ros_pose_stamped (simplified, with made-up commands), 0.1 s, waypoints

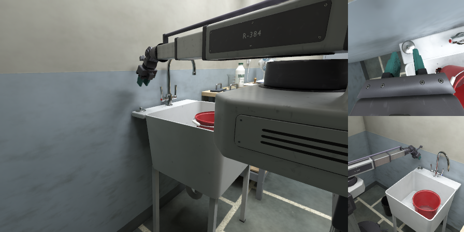R 821 -208 483, 60 -6 -80, -9 -100 0, 32. Base. Camera 4 448 560, 64 -72 -26, -75 -66 -1
pose: {position: {x: 0.8209, y: -0.2082, z: 0.4834}, orientation: {x: 0.948, y: -0.042, z: 0.316, w: 0.015}}
gripper: {position: 0.0319}
base: {forward: 0.0000, left: 0.0000, turn_left: 0.000}

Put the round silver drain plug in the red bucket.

pose: {position: {x: 0.8208, y: -0.2082, z: 0.4636}, orientation: {x: 0.947, y: -0.043, z: 0.318, w: 0.014}}
base: {forward: -0.0007, left: 0.0000, turn_left: 0.000}
